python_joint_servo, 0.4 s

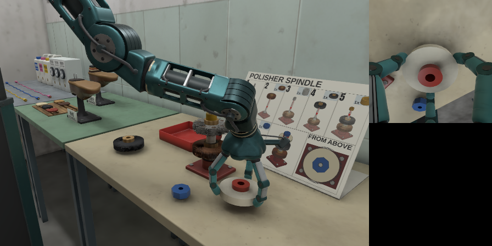R joints 13 30 46 41 -70 93, 548 -40 41, -1 0 -100, -48 -88 0, 92, tips 0 -55 152, 47 27 152, -47 27 152. Torso joints 832. Base. Camera 433 -603 389, -3 95 -31, 100 3 -1
arm.servo_j([0.230, 0.526, 0.803, 0.718, -1.219, 1.626])
arm.gripper.move(0.092)
arm.move_thumb(0.000, -0.055, 0.152)
arm.move_index(0.047, 0.027, 0.152)
arm.move_middle(-0.047, 0.027, 0.152)
torso.move(0.832)
base.move(0.000, 0.000, 0.000)

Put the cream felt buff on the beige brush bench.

arm.servo_j([0.231, 0.555, 0.682, 0.750, -1.141, 1.553])
arm.gripper.move(0.078)
arm.move_thumb(0.000, -0.035, 0.149)
arm.move_index(0.020, 0.012, 0.146)
arm.move_middle(-0.019, 0.011, 0.146)
